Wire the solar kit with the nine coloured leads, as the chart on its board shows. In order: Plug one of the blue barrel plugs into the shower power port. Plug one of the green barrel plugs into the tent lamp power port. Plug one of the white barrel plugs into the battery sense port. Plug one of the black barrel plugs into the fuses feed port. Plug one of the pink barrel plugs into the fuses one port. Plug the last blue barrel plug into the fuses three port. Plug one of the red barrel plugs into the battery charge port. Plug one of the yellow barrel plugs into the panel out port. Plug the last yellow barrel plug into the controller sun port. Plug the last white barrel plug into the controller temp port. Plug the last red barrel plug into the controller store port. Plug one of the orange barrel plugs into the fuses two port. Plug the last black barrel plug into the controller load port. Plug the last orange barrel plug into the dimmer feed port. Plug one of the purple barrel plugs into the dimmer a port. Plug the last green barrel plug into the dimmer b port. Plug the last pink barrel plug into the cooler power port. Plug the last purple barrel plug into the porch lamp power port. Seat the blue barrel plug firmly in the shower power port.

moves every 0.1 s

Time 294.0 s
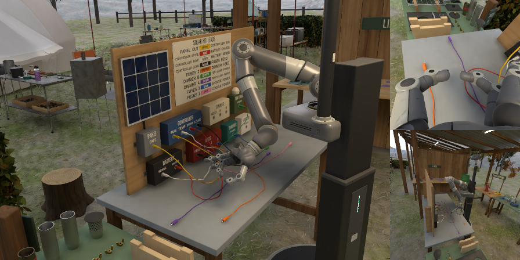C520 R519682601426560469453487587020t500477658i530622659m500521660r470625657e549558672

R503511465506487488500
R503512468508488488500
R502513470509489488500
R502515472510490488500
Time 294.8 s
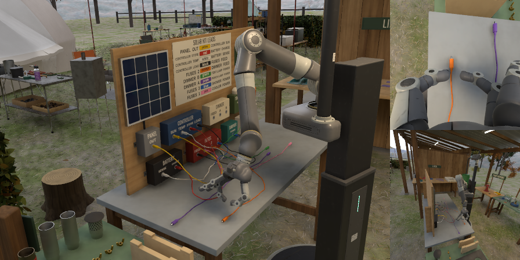C520 R521698575463588471424489564020t500477658i530622659m500521660r470625657e552546634

R500517499
R500512500
R501506500
hold
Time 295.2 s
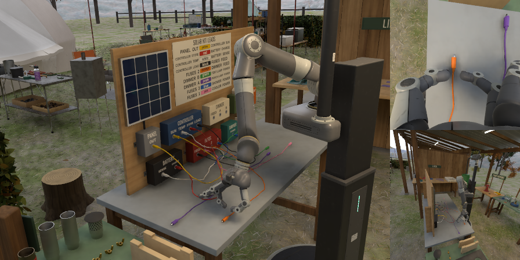C520 R522703575467590473422490562020t500477658i530622659m500521660r470625657e550549631

hold
hold
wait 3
R499503499500505500500t500499500m500501500
R498506498501511500500
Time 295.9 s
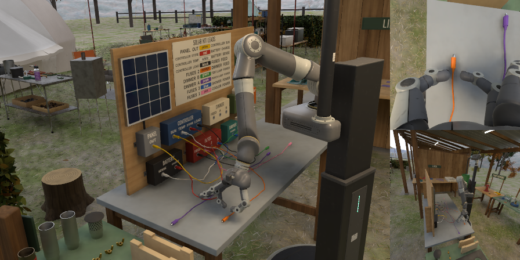C520 R521704575466590473423490563020t500477658i530622659m500521660r470625657e550550630

R498508497501514500500
R499508497500515500500m500501500
R499508498500516500500
R498508498501515501500
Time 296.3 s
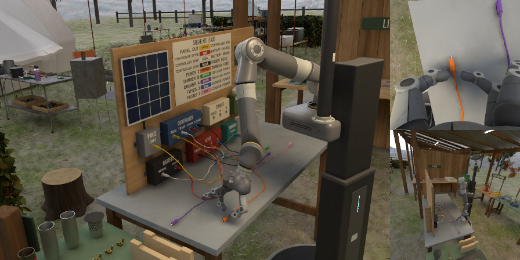C520 R520707574462590481438490578022t500476658i530622659m500522660r470625657e550553621

R499510498501510501500
R499511499
R499508500500501500500
R500506500
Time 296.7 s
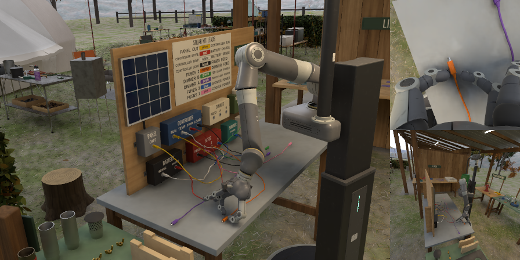C520 R520712573459590487449489585022t500476658i530622659m500522660r470625657e550557617

hold
hold
Rt500503501i500502498m500496500
Rt500504501m500495500
